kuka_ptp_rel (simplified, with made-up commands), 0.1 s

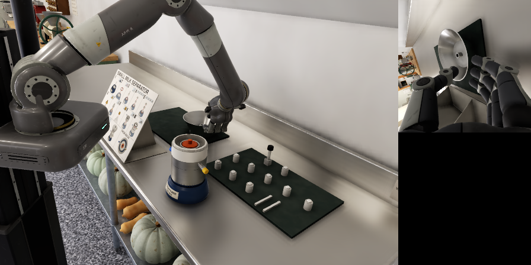R joints -33 51 1 94 53 56 34, 466 516 123, -27 67 -69, 26 -64 -72, 26, tips 0 -26 175, 30 23 178, 0 23 177, -30 23 178. Torso joints 915. Base. Camera 489 -637 620, -6 90 -44, 99 9 6

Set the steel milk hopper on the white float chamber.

PTP_REL {A1 -0.40, A2 1.57, A3 0.44, A4 -0.76, A5 1.04, A6 -1.12, A7 -0.28}
GRIP(28.1)
